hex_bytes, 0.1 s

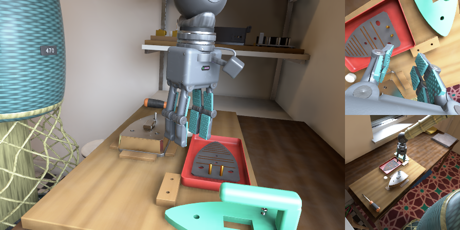R 38 163 416, -1 100 1, -78 0 -62, 48. Camera 280, 2 31 95, 100 -5 0

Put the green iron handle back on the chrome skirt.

8F984E7F28028066B7932
